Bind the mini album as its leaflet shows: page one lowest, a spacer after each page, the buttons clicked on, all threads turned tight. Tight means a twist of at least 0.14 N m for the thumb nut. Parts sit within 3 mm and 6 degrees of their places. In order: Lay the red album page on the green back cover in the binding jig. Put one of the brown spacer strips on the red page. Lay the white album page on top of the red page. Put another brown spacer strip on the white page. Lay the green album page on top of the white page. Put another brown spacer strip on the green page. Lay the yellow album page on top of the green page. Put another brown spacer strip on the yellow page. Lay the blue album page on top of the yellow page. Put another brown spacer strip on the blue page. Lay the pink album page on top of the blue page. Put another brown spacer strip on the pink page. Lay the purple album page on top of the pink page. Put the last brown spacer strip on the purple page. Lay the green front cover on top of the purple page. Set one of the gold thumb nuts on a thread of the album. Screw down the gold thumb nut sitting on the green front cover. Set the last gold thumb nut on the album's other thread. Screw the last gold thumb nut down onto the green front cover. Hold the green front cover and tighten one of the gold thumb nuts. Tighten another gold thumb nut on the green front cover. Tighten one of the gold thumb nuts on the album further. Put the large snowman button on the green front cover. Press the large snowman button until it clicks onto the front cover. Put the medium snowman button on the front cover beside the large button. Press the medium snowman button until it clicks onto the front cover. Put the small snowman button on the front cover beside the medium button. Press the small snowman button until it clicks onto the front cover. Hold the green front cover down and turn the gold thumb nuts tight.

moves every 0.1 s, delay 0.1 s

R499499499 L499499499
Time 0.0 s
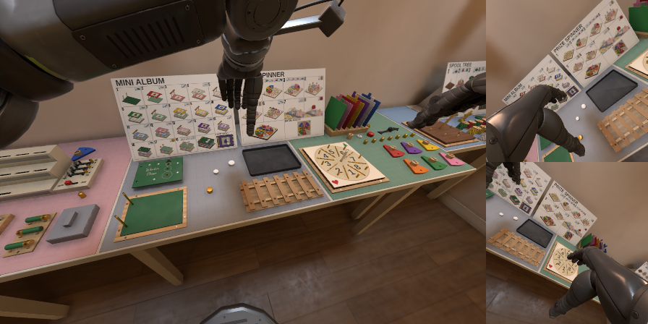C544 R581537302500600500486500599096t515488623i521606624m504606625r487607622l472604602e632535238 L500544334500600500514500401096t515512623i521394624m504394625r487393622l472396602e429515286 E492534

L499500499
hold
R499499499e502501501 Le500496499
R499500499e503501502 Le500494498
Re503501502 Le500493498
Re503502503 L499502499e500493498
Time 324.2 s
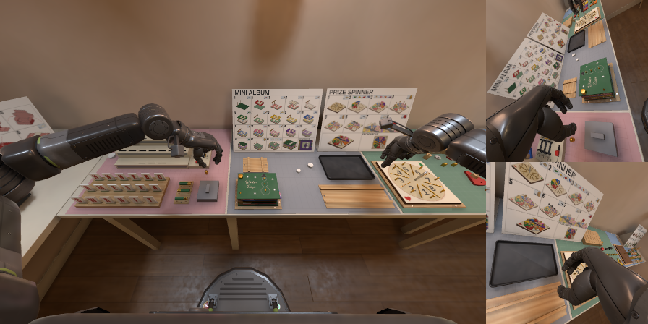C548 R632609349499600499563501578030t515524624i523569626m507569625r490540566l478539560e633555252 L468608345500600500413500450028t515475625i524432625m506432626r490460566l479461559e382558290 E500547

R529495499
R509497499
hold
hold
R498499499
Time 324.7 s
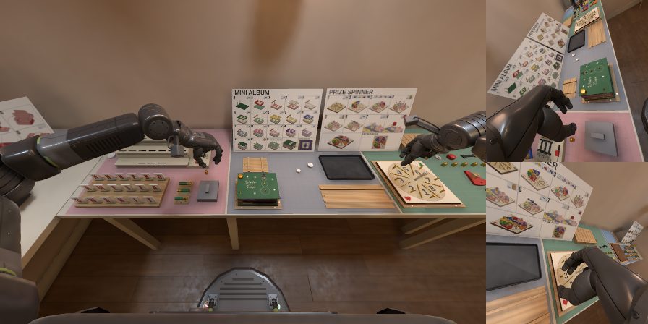C548 R643608349499600500564501577030t515524624i523569626m507569625r490540566l478539560e633555250 L468608345500600500413500450028t515475625i524432625m506432626r490460566l479461559e382558290 E500547

hold
B500498500
B501494500
B503488500
B505481500
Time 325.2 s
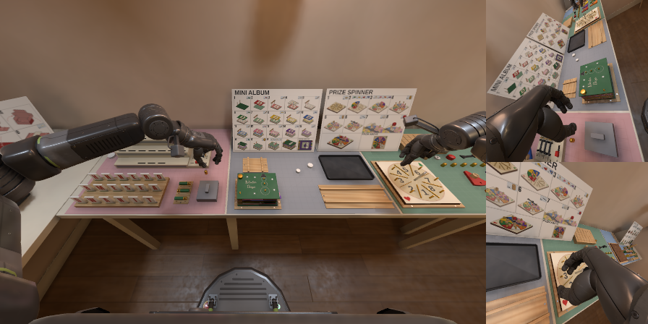C548 R643608349499600500564500577030t515524624i523569626m507569625r490540566l478539560e635555251 L468608345500600500413500450028t515475625i524432625m506432626r490460566l479461559e384558291 E500547

B506474500
B508468501
B509462501
B510457500
B511452500
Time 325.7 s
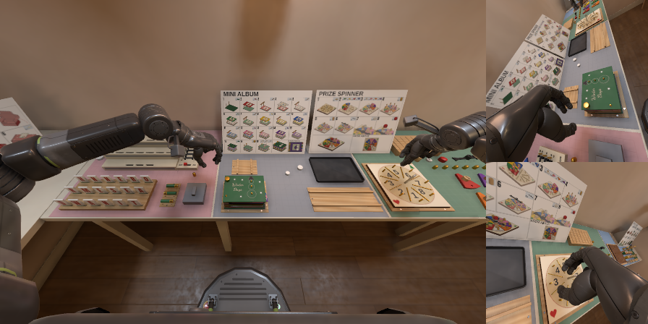C548 R643608349499600500564501577030t515524624i523569626m507569625r490540566l478539560e636555251 L468608345500600500413500450028t515475625i524432625m506432626r490460566l479461559e385558291 E500547

B512448500
B513444501
B514442501
B515440501
B515439500
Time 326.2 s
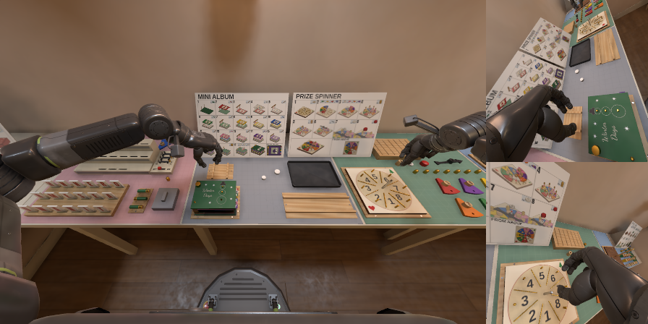C548 R643608349499600500564501577030t515524624i523569626m507569625r490540566l478539560e637555251 L468608345500600500413500450028t515475625i524432625m506432626r490460566l479461559e386558291 E500547

B515437500
B515436501
B514438501
B514438500
B514440500
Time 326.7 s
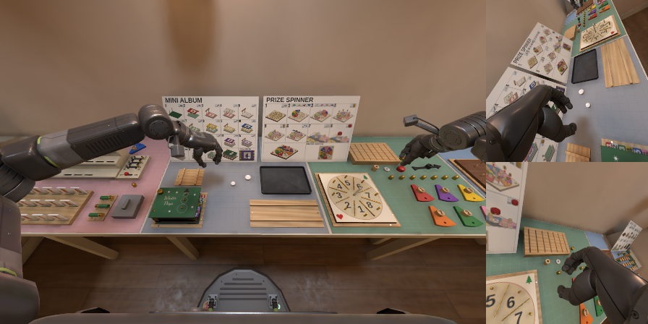C548 R643608349499600500564501577030t515524624i523569626m507569625r490540566l478539560e636555251 L468608345500600500413500450028t515475625i524432625m506432626r490460566l479461559e385558291 E500547

B514443501
B512447501
B512450500
B511455500
B509459500
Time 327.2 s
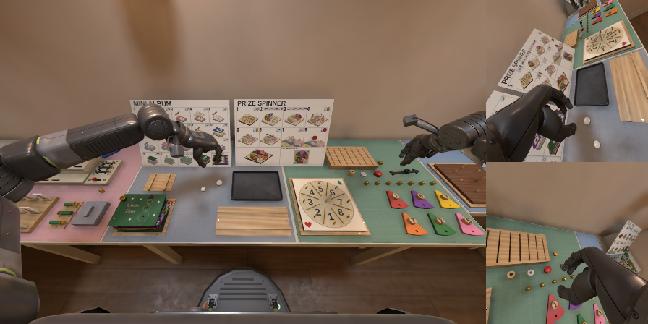C548 R642608349499600500564501577030t515524624i523569626m507569625r490540566l478539560e635555251 L468608345500600500413500450028t515475625i524432625m506432626r490460566l479461559e384558291 E500547

B508465501
B507471500
B505477500
B504484500
B502491500
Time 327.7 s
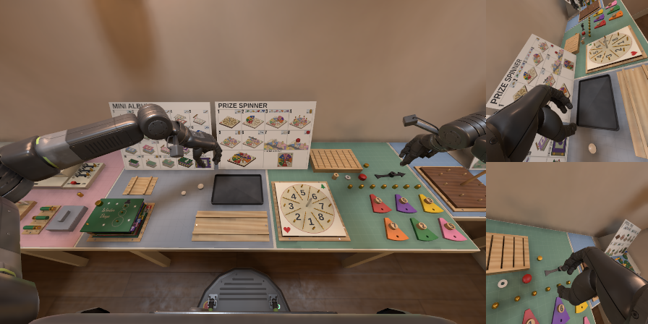C548 R642608348499600500564501577030t515524624i523569626m507569625r490540566l478539560e632555250 L467608345500600500413500450028t515475625i524432625m506432626r490460566l479461559e381558290 E500547

hold
hold
hold
hold
hold
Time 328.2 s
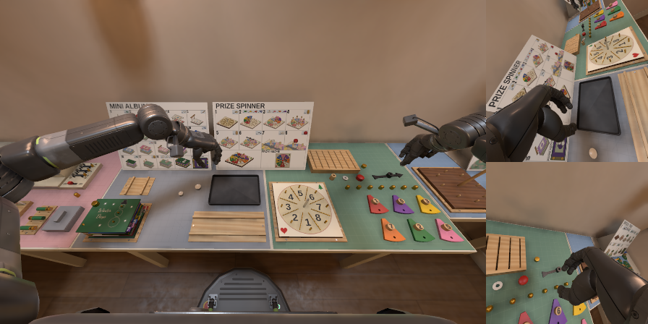C548 R643608349499600500564500577030t515524624i523569626m507569625r490540566l478539560e633555250 L468608345500600500413500450028t515475625i524432625m506432626r490460566l479461559e382558291 E500547

R500499517
R498498534500500499500
R497498541
R498498541
R498498539
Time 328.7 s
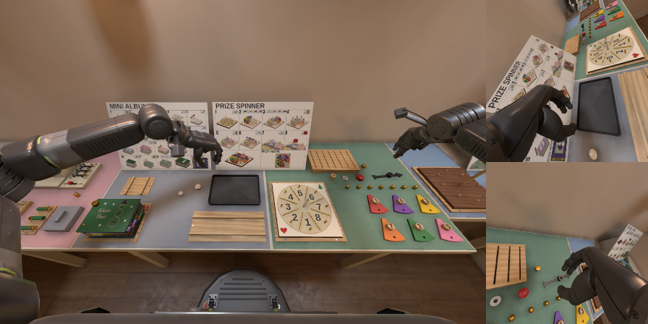C548 R643608360499600500564501577030t515524624i523569626m507569625r490540566l478539560e629557262 L468608345500600500413500450028t515475625i524432625m506432626r490460566l479461559e382558290 E500547

R498501536
R499515522
R499530507
R500538499e497511503
R500536498
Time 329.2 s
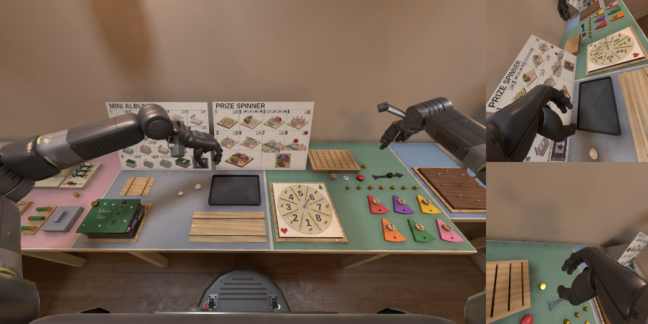C548 R642615375499600499564501577030t515524624i523569626m507569625r490540566l478539560e622562277 L468608345500600500413500450028t515475625i524432625m506432626r490460566l479461559e382558290 E500547

R500521499
R499506499
hold
hold
hold
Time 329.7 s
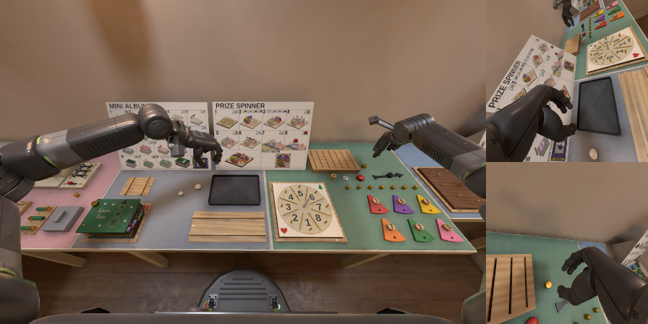C548 R643625375500600500564500576030t515524624i523569626m507569625r490540566l478539560e621564278 L468608345500600500413500450028t515475625i524432625m506432626r490460566l479461559e382558290 E500547

R499499499
hold
R498498499
hold
hold
hold
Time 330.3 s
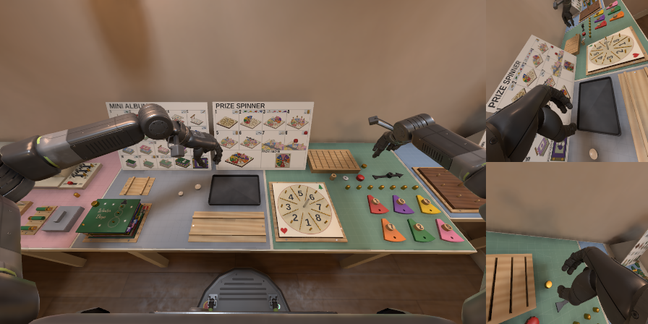C548 R642625375500600500564500577030t515524624i523569626m507569625r490540566l478539560e621564277 L468608345500600500413500450028t515475625i524432625m506432626r490460566l479461559e382558290 E500547

R499512499
R499525499
R498531499
R499528499
R499516499
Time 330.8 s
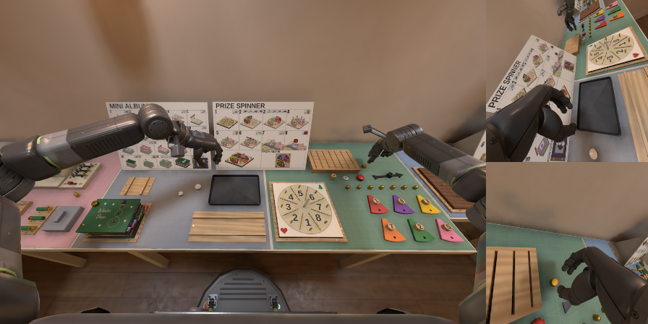C548 R642638375500600500564500576030t515524624i523569626m507569625r490540566l478539560e619570279 L468608345500600500413500450028t515475625i524432625m506432626r490460566l479461559e382558290 E500547

R499504499
hold
R499498499
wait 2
R499508499
R499517499
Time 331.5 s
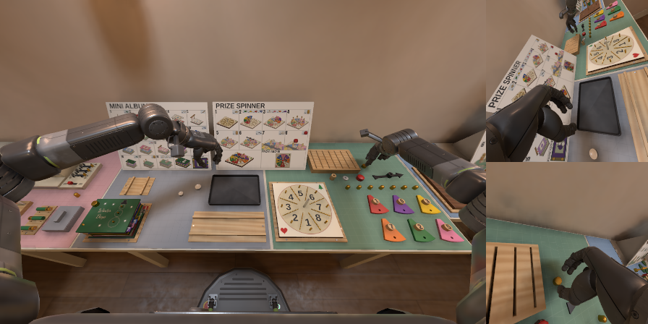C548 R642640375500600500564500576030t515524624i523569626m507569625r490540566l478539560e618571280 L468608345500600500413500450028t515475625i524432625m506432626r490460566l479461559e382558290 E500547

R498517499
R499511499
R500504499
R499501499
hold
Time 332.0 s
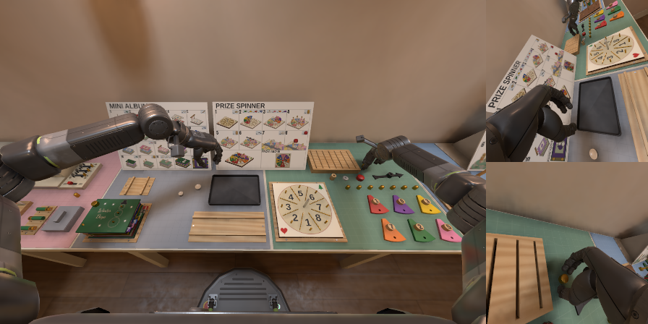C548 R642647375500600500564500576030t515524624i523569626m507569625r490540566l478539560e616574281 L468608345500600500413500450028t515475625i524432625m506432626r490460566l479461559e382558290 E500547

hold
hold
hold
R499497499
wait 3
Rt500504500i500494500m500496500
hold
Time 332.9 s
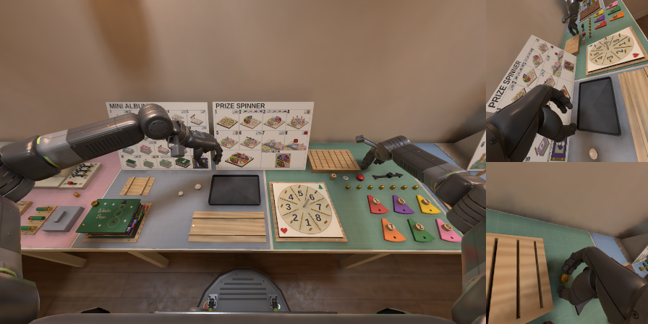C548 R642647375500600500564500576030t515524624i523569626m507569625r490540566l478539560e616574281 L468608345500600500413500450028t515475625i524432625m506432626r490460566l479461559e382558290 E500547

Rm500496500
Rt500503500i500494499m500495500
Rt500503500i500494500
Rt500503500m500495500
Rt500503500i500495500m500495500
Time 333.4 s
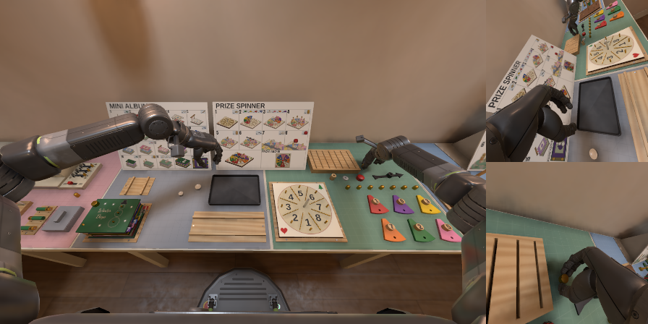C548 R642647375500600500564500576017t515529624i523560625m507562625r490540566l478539560e616574281 L468608345500600500413500450028t515475625i524432625m506432626r490460566l479461559e382558290 E500547

Rt500499500i500500499m500495500
Rt500501500i500498500m499500500
Rt501507498i500497499m499499499r500500499l501500499
Rt501512497i499494498m500497498r500500497l501500497
Rt501510497i499495498
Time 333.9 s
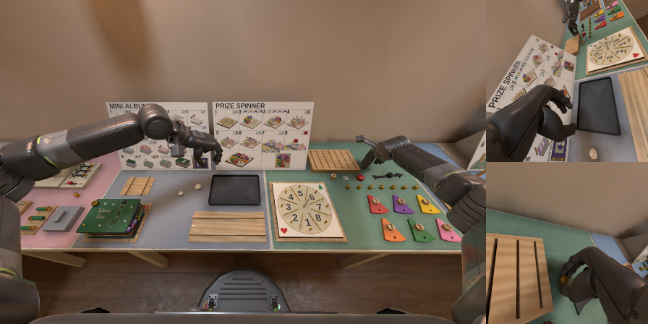C548 R642647375500600500564500576013t515531624i524557626m506560625r490540565l479539559e616574281 L468608345500600500413500450028t515475625i524432625m506432626r490460566l479461559e382558290 E500547

R500495499m500495498r500500497
R500490499t501508498r500500497l501500497
R499479500i499495499e505488497
R499466500t501509498r500500497
R499458499r500500497l500500498
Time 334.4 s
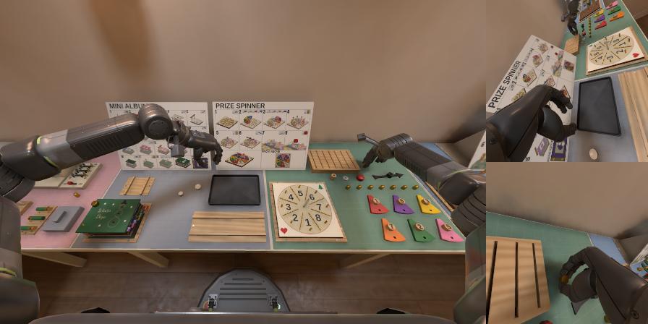C548 R642643375500600500564500577012t515531624i524557625m506559625r490540561l479539555e617571280 L468608345500600500413500450028t515475625i524432625m506432626r490460566l479461559e382558290 E500547

R499456498i499495498l500500498
R499457499t501510497r500501498l500501498
R499457499r500501498
R499457500m500495498l500501499
R499456499t501510497r499501499l500501499
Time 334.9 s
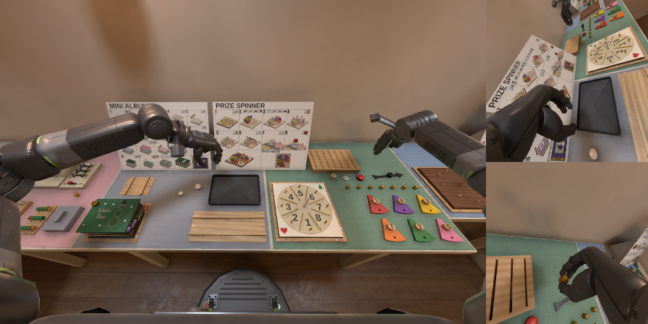C548 R642620375500600500564500576011t515532624i524556625m506559625r490541558l479540552e622563277 L468607345500600500413500450028t515475625i524432625m506432626r490460566l479461559e382558290 E500547

R499466489t501511497i499494498
R499483473r499501499l500501499e515491474
R500496461t501512497m499494498r500502499e519493462
R499499457e518494459
R499500456500500500500i498494498m500494497
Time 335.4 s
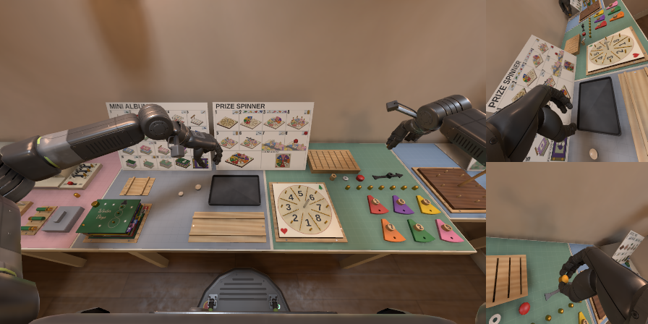C548 R642607365500600500564500576011t515532624i524556625m506559625r490542556l478541551e628558266 L468608345500600500413500450028t515475625i524432625m506432626r490460566l479461559e382558290 E500547

R499499457
R487499466500491500500
R466499481499474501500
R451499491499463501500
R447499494500460500500
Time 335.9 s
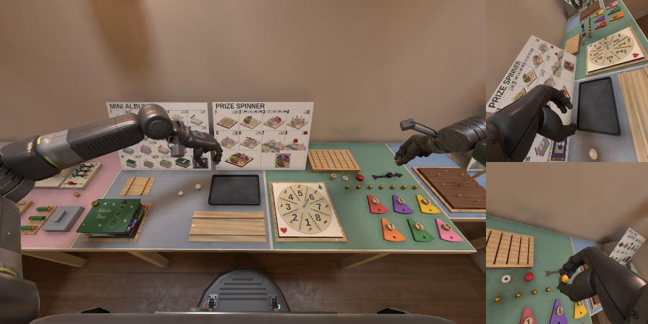C548 R635607347500600500550499587011t515532624i524557625m507559625r490543556l478542551e634555247 L468608345500600500413500450028t515475625i524432625m506432626r490460566l479461559e382558291 E500547

R447499494500459500500
R446499494500458501500
R447499494500458501500
R446499494500458501500
R446499494500459501500
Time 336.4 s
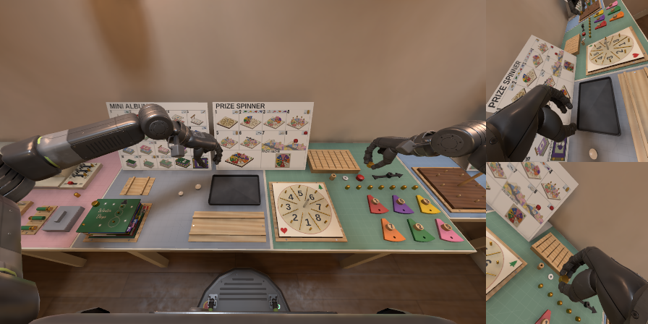C548 R607607344500600500476500597011t515532624i524557625m507559625r490543556l478542551e634555245 L468608345500600500413500450028t515475625i524432625m506432626r490460566l479461559e382558291 E500547

R446499495500459501500
R446499494500458500500e492505532
R446499494500458500500e490503535
R446498494500459501500
R446499494499459501500
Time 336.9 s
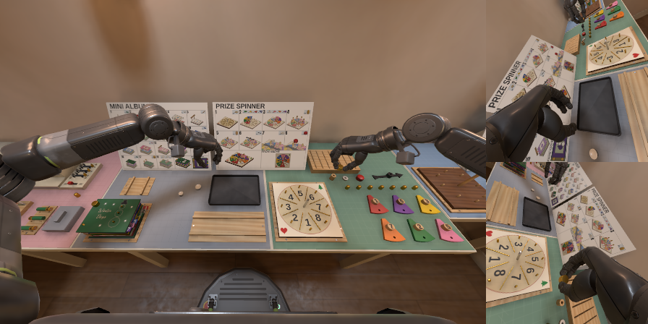C548 R579608340500600501415500553011t515532624i524557625m507559625r490543556l478542551e631557259 L468608345500600500413500450028t515475625i524432625m506432626r490460566l479461559e382558291 E500547

R447499494499459500500
R447499493500459500500
R447498493500459500500
R448499493500459500500e461504548
R448498493500460500500e456502546
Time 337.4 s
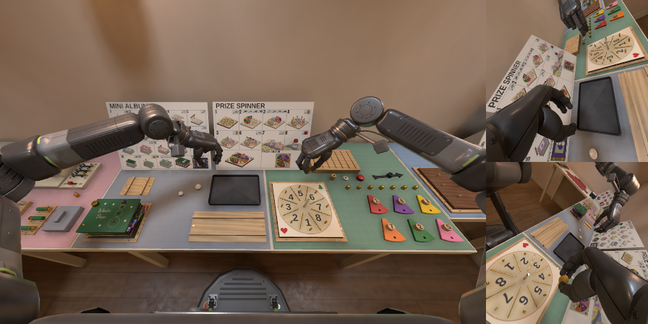C548 R548607337500600500405500470011t515532624i524557625m507559625r490543556l478542551e613562289 L468608345500600500413500450028t515475625i524432625m506432626r490460566l479461559e382558290 E500547

R448499493500460500500e450502544
R447499493500459500500e443501542
R448499493500460500500e439498537
R448498493500460500500
R448499493500460500500
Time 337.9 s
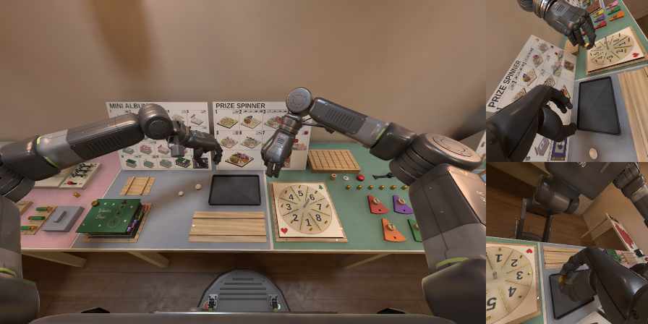C548 R520607333500600499452499412011t515532624i524557625m507559625r490543556l478542551e582562309 L468608345500600500413500450028t515475625i524432625m506432626r490460566l479461559e383558290 E500547

R448499493500460500500e427484520
R448499492500459500500e425469513
R461498494501468500500e441472505
R482498497501485500500e471487500
Re492497500
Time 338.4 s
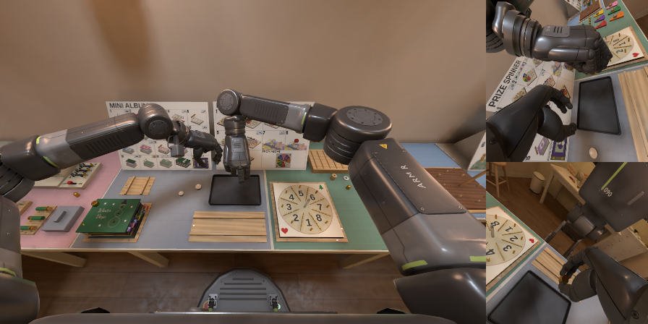C548 R495607330501600499517499401011t515532624i524557625m507559625r490543556l478542551e552552315 L469607345500600500413500450028t515475625i524432625m506432626r490460566l479461559e384558290 E500547

hold
Rm499495498
R500499498
hold
B499503500
